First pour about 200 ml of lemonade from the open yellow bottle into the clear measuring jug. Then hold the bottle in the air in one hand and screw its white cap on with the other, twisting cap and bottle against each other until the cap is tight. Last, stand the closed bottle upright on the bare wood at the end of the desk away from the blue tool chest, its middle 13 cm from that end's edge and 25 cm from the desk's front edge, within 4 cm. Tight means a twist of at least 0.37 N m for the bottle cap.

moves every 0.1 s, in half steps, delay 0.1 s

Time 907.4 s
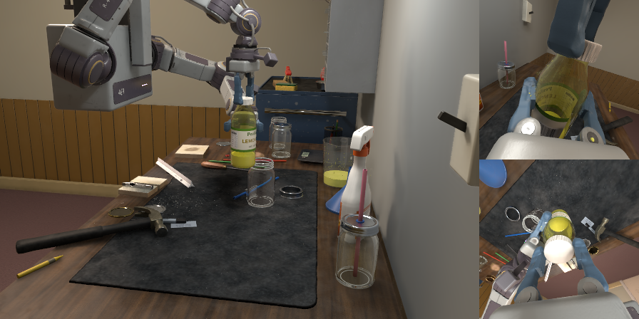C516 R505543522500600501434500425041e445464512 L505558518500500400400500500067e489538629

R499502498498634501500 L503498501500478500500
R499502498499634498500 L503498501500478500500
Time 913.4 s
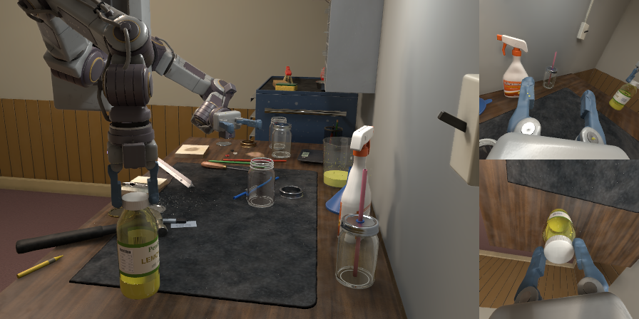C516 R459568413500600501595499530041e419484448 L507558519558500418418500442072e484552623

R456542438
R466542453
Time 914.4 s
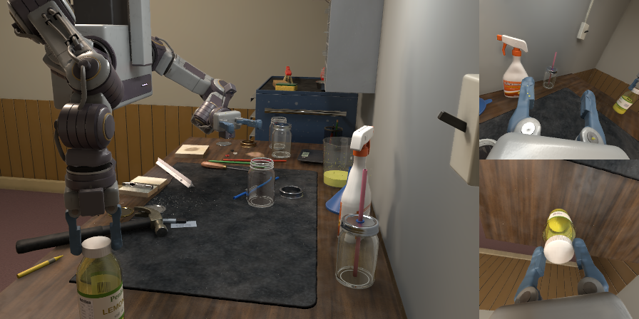C516 R449580399500600500596500530041e419494443 L507558519558500418418500442072e484552623

hold
hold
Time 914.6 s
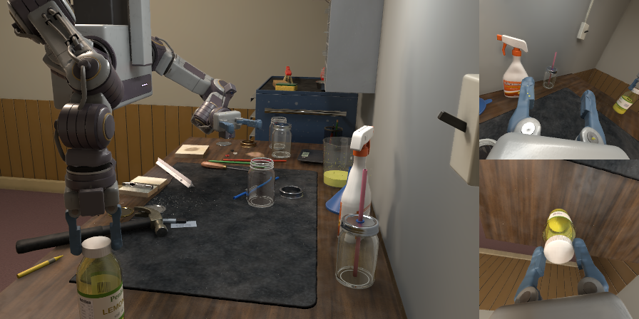C516 R449580399500600500596500530041e419494443 L507558519558500418418500442072e484552623

hold
hold
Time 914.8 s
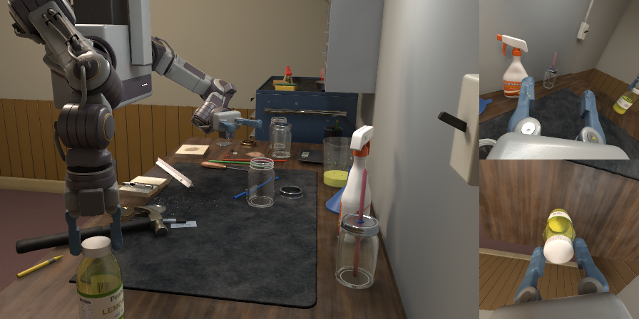C516 R449580399500600500595500530049e419494443 L507558519558500418418500442072e484552623

hold
hold
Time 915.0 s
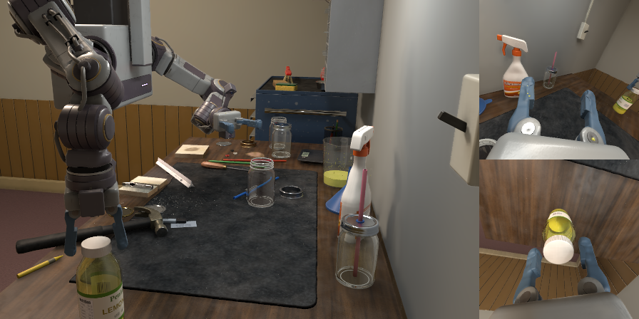C516 R449580399500600500595500530060e419494443 L507558519558500418418500442072e484552623

hold
R500492500500500500512
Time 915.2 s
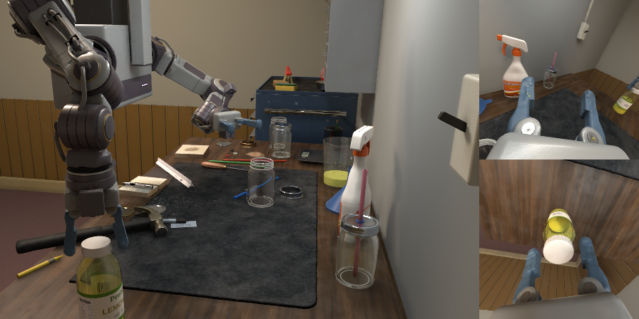C516 R449580399500600500596500530060e419494443 L507558519558500418418500442072e484552623

R500480500
R500460500e493484507
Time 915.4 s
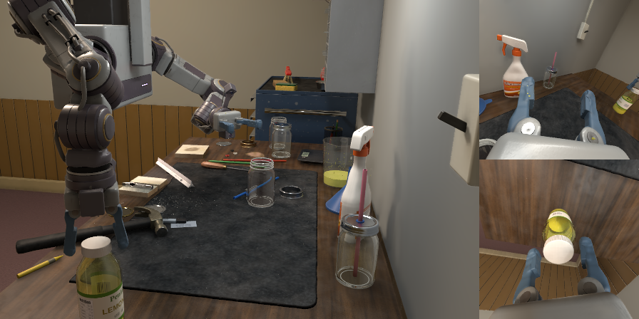C516 R449580399500600500596500530060e419494443 L507558519558500418418500442072e484552623

R500438500
R500418500
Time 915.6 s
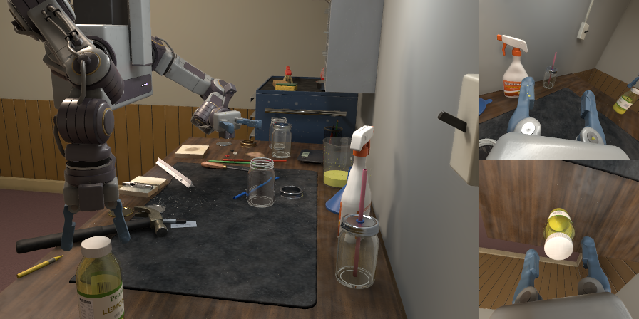C516 R449577399500600500595500530070e419492443 L507558519558500418418500442072e484553623

R500408500
R500418500
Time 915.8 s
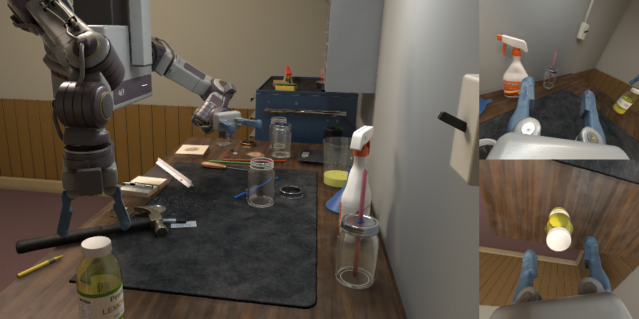C516 R449571399500600500595500530072e418489445 L507558519558500418418500442072e484553623

R500436500
R500460500
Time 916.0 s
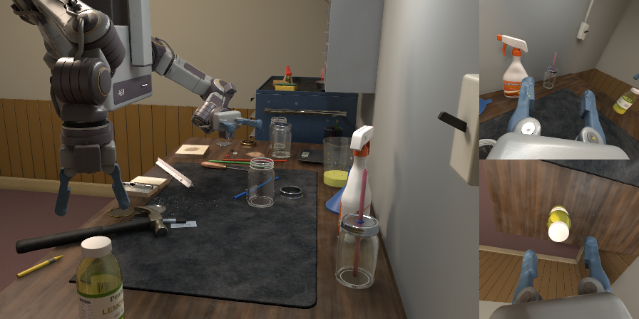C516 R449563399500600500595500530072e418485447 L507558519558500418418500442072e484553623

R500480500
hold
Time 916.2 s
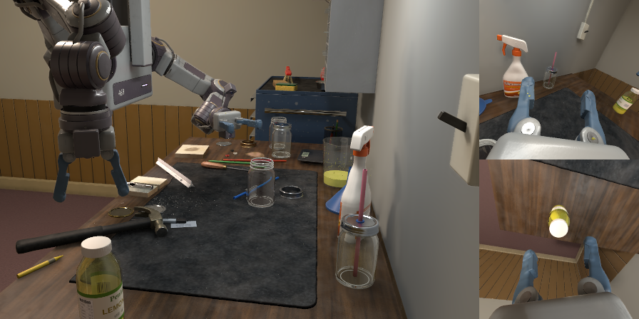C516 R449558399500600500595500530072e419483449 L507558519558500418418500442072e484553623

hold
R500500500
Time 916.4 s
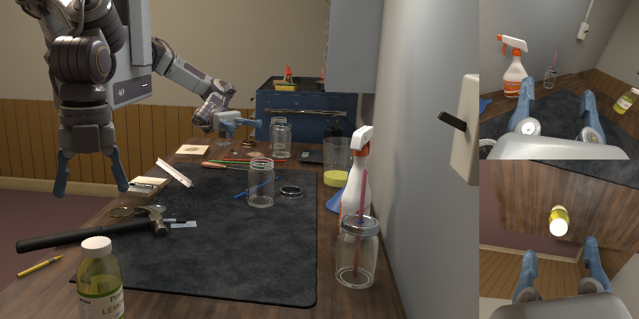C516 R449558399500600500596500530072e419483449 L507558519558500418418500442072e484553623

hold
hold
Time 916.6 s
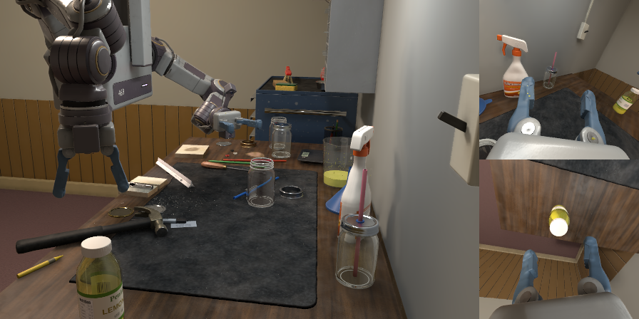C516 R449558399500600500596500530072e419483449 L507558519558500418418500442072e484553623

hold
hold
